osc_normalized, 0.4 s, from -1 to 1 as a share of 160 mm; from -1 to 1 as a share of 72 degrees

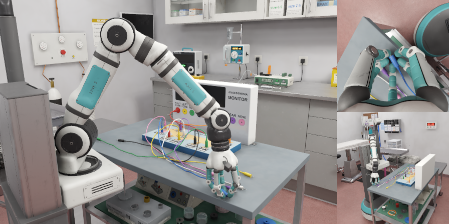R 432 -316 18, 0 -17 -98, 0 98 -17, 25, tips 0 -20 146, 20 -6 146, 12 16 146, -13 17 146, -18 -6 146. Base. Camera -259 -909 537, 59 77 -26, 79 -61 -2

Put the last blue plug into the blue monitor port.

[-0.001, 0.030, 0.034, -0.257, 0.000, 0.001, 0.69, 0.000, 0.000, 0.000, 0.000, 0.000, 0.000, 0.000, 0.000, 0.000, 0.000, 0.000, 0.000, 0.000, 0.000, 0.000, 0.000, 0.000, 0.000]
